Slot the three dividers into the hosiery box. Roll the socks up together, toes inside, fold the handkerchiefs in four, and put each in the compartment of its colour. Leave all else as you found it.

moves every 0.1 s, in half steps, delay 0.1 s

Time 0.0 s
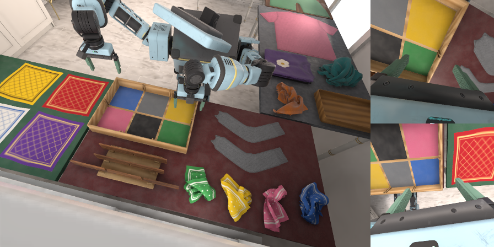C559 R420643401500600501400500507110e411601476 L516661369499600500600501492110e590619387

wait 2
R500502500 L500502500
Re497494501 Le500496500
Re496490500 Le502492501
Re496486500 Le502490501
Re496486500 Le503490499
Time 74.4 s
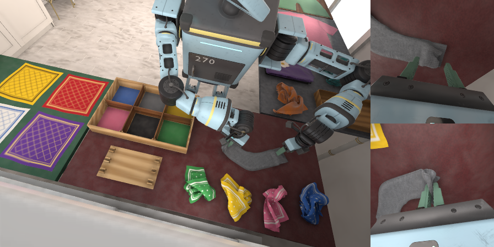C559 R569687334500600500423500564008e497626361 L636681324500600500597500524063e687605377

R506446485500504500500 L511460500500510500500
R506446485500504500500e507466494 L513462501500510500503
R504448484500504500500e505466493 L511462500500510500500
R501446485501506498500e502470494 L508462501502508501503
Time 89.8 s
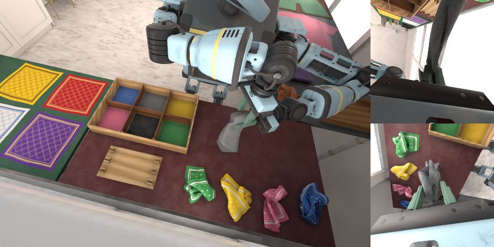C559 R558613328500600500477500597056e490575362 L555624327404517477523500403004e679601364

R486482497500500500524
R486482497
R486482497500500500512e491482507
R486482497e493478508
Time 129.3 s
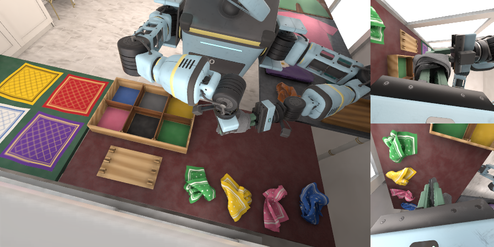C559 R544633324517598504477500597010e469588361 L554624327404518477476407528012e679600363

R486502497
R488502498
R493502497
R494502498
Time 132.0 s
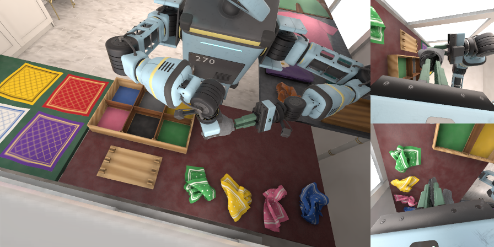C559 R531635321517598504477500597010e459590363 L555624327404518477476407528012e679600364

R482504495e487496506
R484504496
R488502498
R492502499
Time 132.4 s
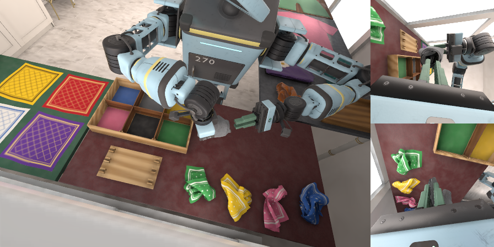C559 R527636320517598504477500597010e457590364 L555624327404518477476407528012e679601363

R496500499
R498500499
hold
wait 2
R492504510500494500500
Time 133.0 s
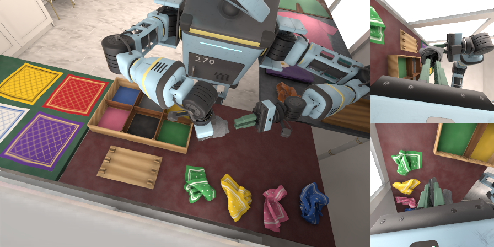C559 R526636320517598504477500597010e456590365 L555624327404518477476407528012e679601363

R481510523500488500500
R469516535500482500500
R460518543500478500500
R459520546500474500500
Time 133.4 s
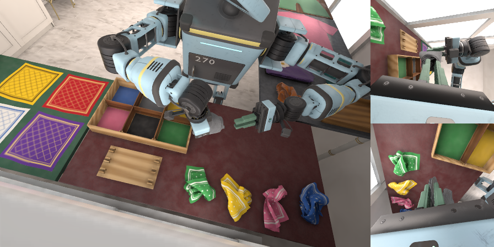C559 R522638324516598506469500595010e451592367 L555624327404518477476407528012e679601363

R459522546502474501500
R459522546503474499500
R458522548503474499500e456510530
R458524548502474501500
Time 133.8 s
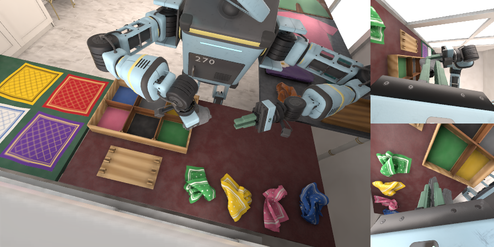C559 R513643334515598509452499587010e441596373 L555624327404518477476407528012e679601364

R456522547500474500500
R456522547502474501500
R456522547502474501500
R459522546502474501500
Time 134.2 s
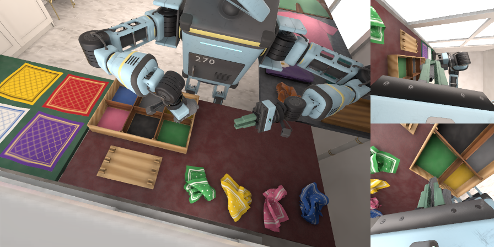C559 R504648345513598513435499576010e431598380 L555624327404518477476407528012e679601364

R459522546502474501497
R456522547502474501500
R456522547500474500500
R456522547500474500500e471504542
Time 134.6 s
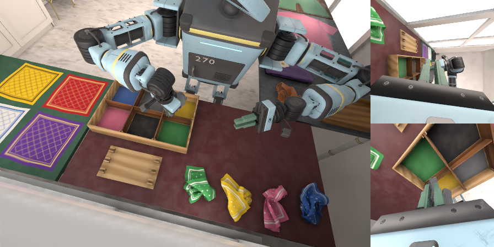C559 R494653355510598516422498562009e424602388 L555624327404518477476407528012e679601364

R459522546502474501500
R459522546502474501500
R458524548502474501500
R459526546502478501500
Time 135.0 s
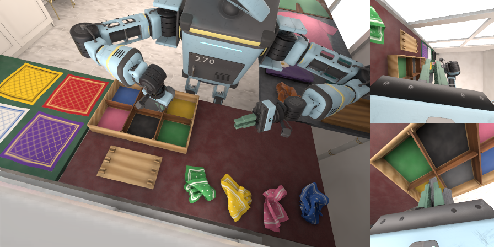C559 R485658365507598519411498546009e417603398 L555624327404518477476407528012e679601364

R461528547500480500500
R464532548501484498500
R469534546501488498500
R472536545500488500500
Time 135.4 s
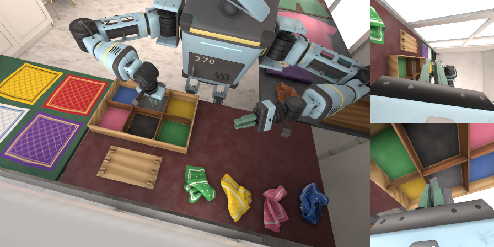C559 R476664376505598520405498532009e411606410 L555624327404518477476407528012e679601364

R472538545498488499500
R476546540499490497500
R481554533501492498500
R488560519
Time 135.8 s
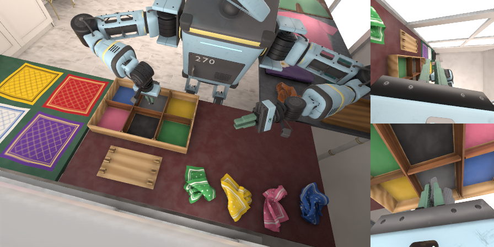C559 R471673385505598520403500524009e408609422 L555624327404518477476407528012e679601364

R495562507e499514502
R499550502
R499534502
R499518502
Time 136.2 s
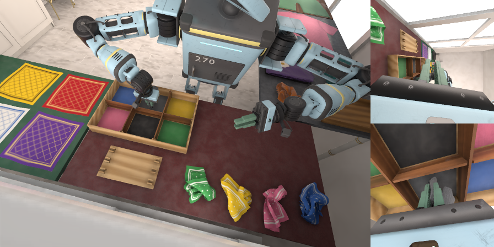C559 R469685388505598520402500522009e408612423 L555624327404518477476407528012e679601364

R500506500
hold
hold
hold
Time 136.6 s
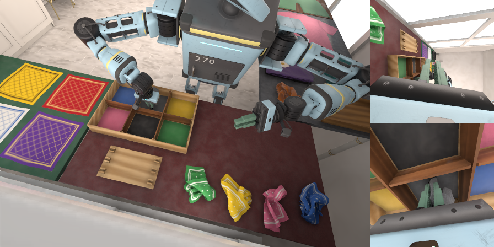C559 R469688388505598520402500522009e408613423 L555624327404518477476407528012e679600364

hold
hold
hold
hold
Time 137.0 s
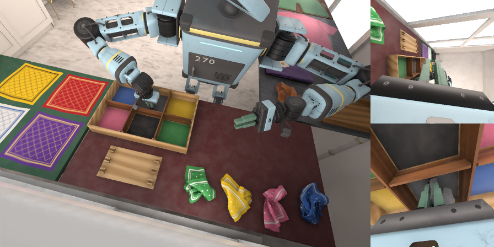C559 R469688388505598520402500522009e408613423 L555624327404518477476407528012e679601364

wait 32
R500504500
R500508500
R503512499497498501500
R503514499
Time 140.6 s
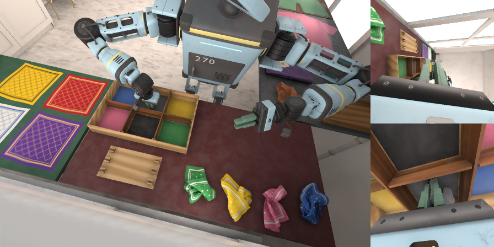C559 R469689388505598520402500522009e408614423 L555624327404518477476407528012e679601364

R503516499
R503516499497500501500
R501516498
R501516498
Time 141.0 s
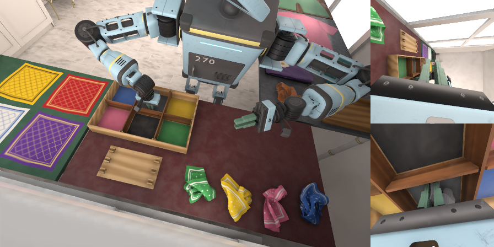C559 R470692388504598518402500522009e408615422 L555624327404518477476407528012e679601364

R501514498
R502510501497498501500
R502506501
R500504500500500500500
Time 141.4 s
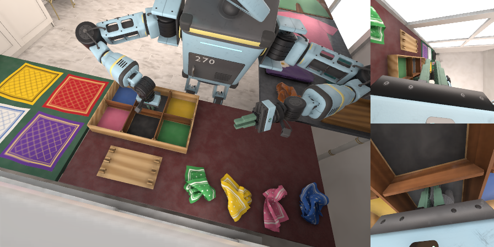C559 R470694388503598517402500521009e408616422 L555624327404518477476407528012e679601364

hold
R500502500
hold
R500500500
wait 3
R500500500
hold
hold
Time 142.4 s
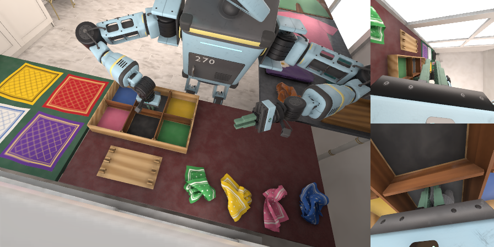C559 R470694388503598517402500521009e409616422 L555624327404518477476407528012e679601364

hold
R500502500500500500504
hold
R500502500500500500509
R500500500
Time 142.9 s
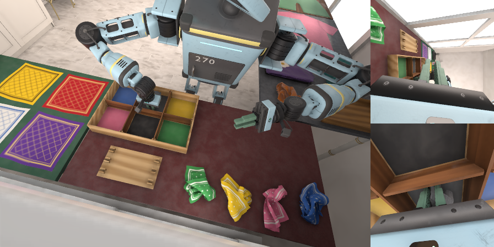C559 R470694388503598518402500521018e409616422 L555624327404518477476407528012e679601364

hold
hold
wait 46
R500500500500500500509
hold
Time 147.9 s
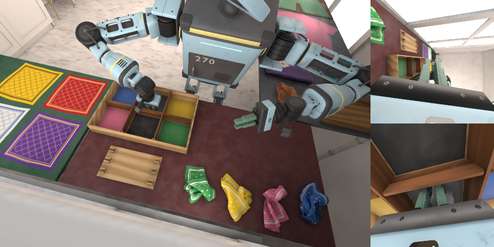C559 R470694388503598517402500521018e409616422 L555624327404518477476407528012e679601364

hold
hold
hold
hold
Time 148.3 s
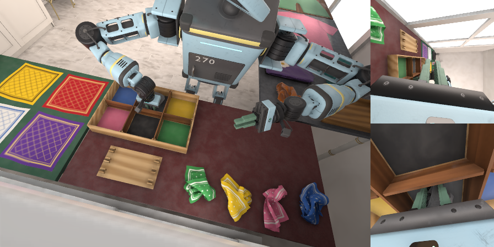C559 R470694388503598517402500521027e409616422 L555624327404518477476407528012e679601364

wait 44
R500500500500500500508
hold
R500500500500500500509
hold
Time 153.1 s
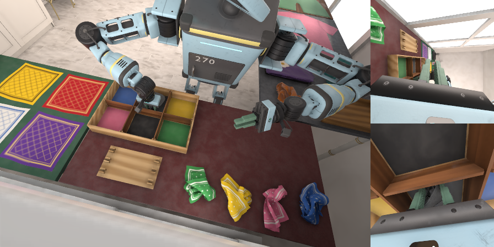C559 R470694388503598517402500521035e409616422 L555624327404518477476407528012e679601364

R500500500500500500509
hold
R500500500500500500509
hold
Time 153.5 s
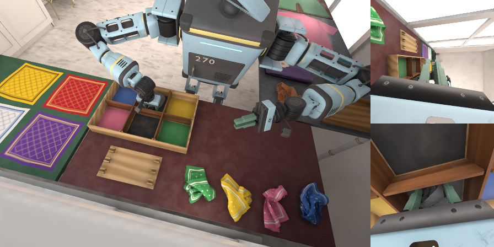C559 R470694388503598517402500521053e409616422 L555624327404518477476407528012e679601364

R500500500500500500508
hold
hold
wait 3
R499492497500500500503
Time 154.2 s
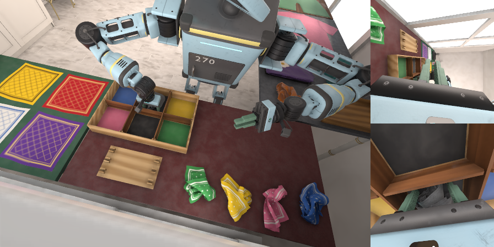C559 R470694388503598517402500521070e409616422 L555624327404518477476407528012e679601364

R500482496500500500507
R500468494
R498458493498500499503
R497454490
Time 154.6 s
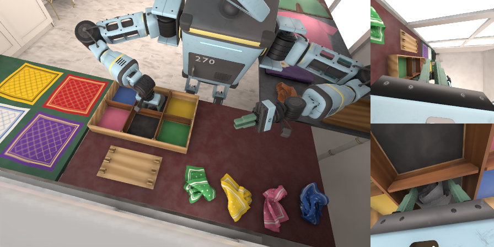C559 R470690387503598517402500521077e408615422 L555624327404518477476407528012e679601364

R499456487500498500497
R498456482500494500500
R497456480498490499500
R495458479496488499500
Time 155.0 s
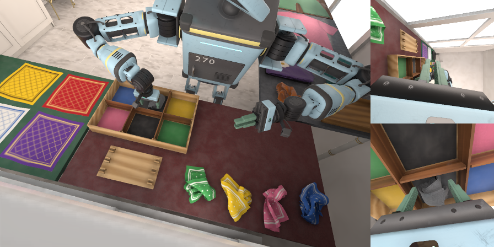C559 R469680384503599517402500519077e408612422 L555624327404518477476407528012e679601364

R493460478497486497495
R494460476497488497500
R494460476496488499500
R496468481498490499500
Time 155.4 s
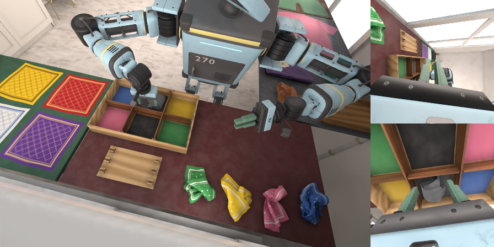C559 R468671379504599514401502510072e408609421 L555624327404518477476407528012e679601364

R499476487498494499500
R498488493
Re501492498
hold
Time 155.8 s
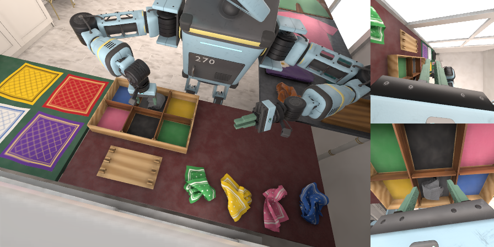C559 R468666376503599513400503505072e408607420 L555624327404518477476407528012e679601364

hold
hold
L498502499498502499500
L492504499493506497500
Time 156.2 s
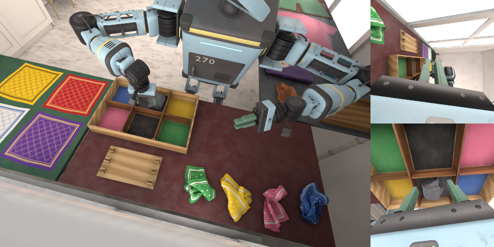C559 R468666376503599513400503505072e408606420 L555624327404518477476407528012e679601364

L486508497488510493500
L481514495480516490500
L472520494473522487500
L466528493468528483500
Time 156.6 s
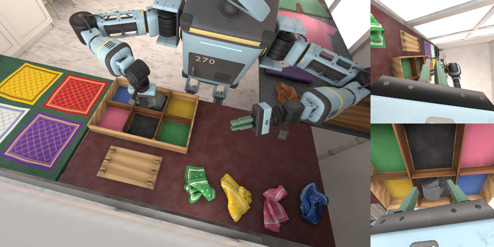C559 R467666376503599513400503505072e408606420 L551627326403521484475413542012e676601360

L462536492460532480500
L461544491455538476500
L459552491454542476500
L457558488450546474500
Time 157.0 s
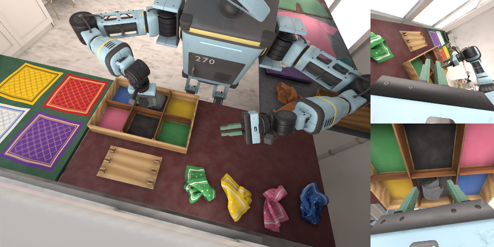C559 R468666376503599513400502505072e408606420 L543635324406533502478434572012e667601350

L456566485449548472500e426508448
L458572480446550468500e417510449
L462576477446552467500e413510454
L467574474449552465500e408510460
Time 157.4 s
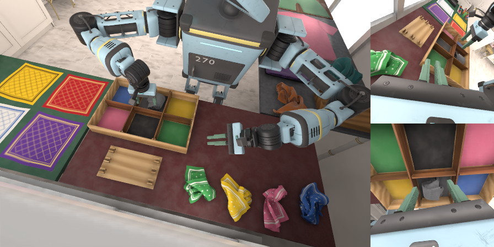C559 R467666376503599513400502505072e408606420 L534650320419556517500471596012e651603339

L468572471451554466500e403514467
L472568468453552465500e403514473
L476566467458550465500e403516480
L479556466462546464500e405516485
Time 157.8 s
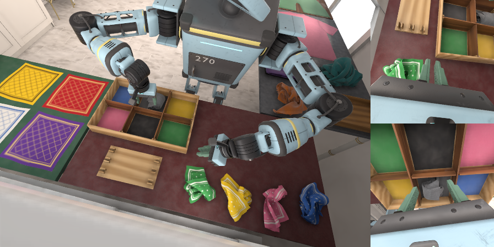C559 R468666376503599513400503505072e408606420 L527666313445581520537502593012e630606331

L482546468467542464500e409516493
L485538471471538465500e415516497
L487528473474534468500e424512503
L491526479479530471500e429514505
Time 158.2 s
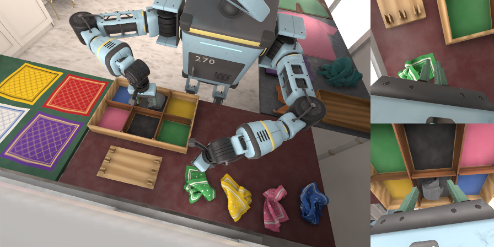C559 R467666376503599513400502505072e408606420 L524675306474596511566509575012e610609330

L491514484482526474500e439510509
L494512489488520476500e447510510
L495508492490516481500e458508509
L498506495492512486500e469506507
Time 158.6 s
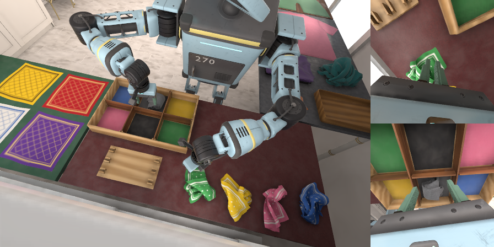C559 R467666376503599513400503505072e408606420 L522679303494600503579503561012e596612331

L500500496495508492500
L500502500498504495500
hold
hold
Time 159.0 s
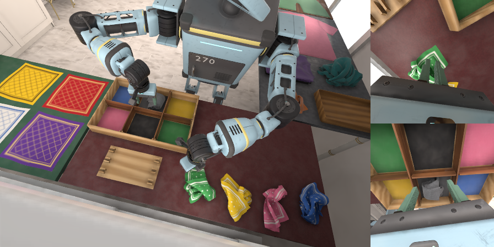C559 R468666376503599513400503505072e408606420 L522679302500600500583500556012e592613332

hold
L500510500500498500508
L499522502500498500524
L498538506500498500500
L498546506500498500515
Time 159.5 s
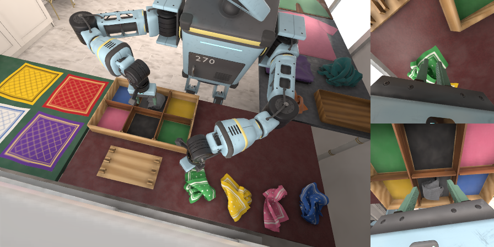C559 R468666376503599513400503505072e408606420 L522682303500600500582500557027e591614333

L499548504500498500500
L501546503
L502538501
L500528500
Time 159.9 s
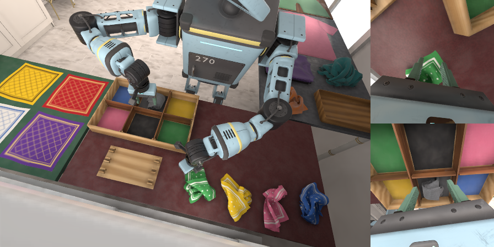C559 R467666376503599513400503505072e408606420 L521692303500600500581500558042e590620334

L500514500
L499506502
hold
hold
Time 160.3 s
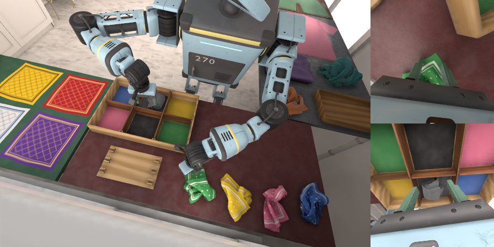C559 R467666376503599513400503505072e408606420 L521696303500600500581500558042e589622335

hold
L500502500
L500504500
L500506500
L500506500
L500506500
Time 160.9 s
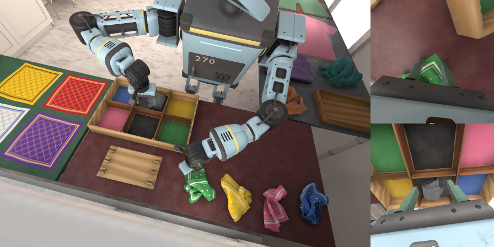C559 R467666376503599513400503505072e408606420 L521696304500600500581500558042e589623335

L500506500
L500508500
L500508500500498500492
L500506500
hold
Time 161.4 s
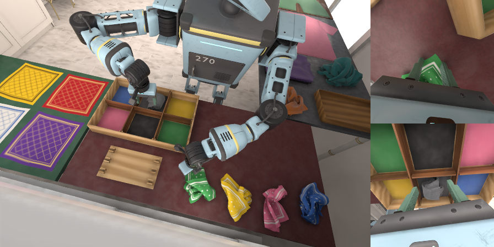C559 R468666376503599513400503505072e408606420 L521697304500600500581500558036e588623335

hold
L500506500501500503494
hold
L500506500500500500494
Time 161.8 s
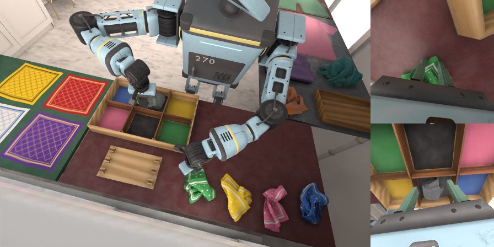C559 R468666376503599513400503505072e408606420 L521697304500600500581500559029e589623335

hold
L500504500500500500493
L500506500
hold
